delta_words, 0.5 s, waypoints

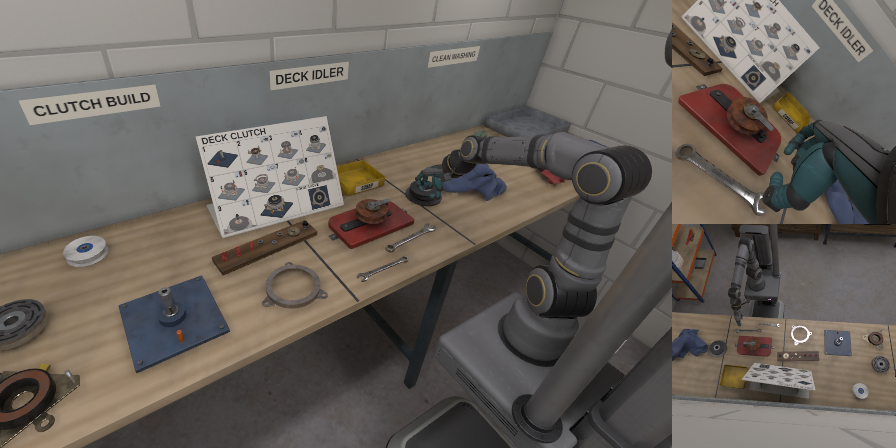R 292 576 910, -3 100 -1, -53 -1 85, 16, tips 14 19 90, 14 60 91, 5 36 63. Base. Camera 735, 3 61 79, 100 -5 0

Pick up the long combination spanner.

R left 16 down 167 tipaway 1 ccw 7 tipright 2 open 1t500499500i500500500m500500500 B500500500
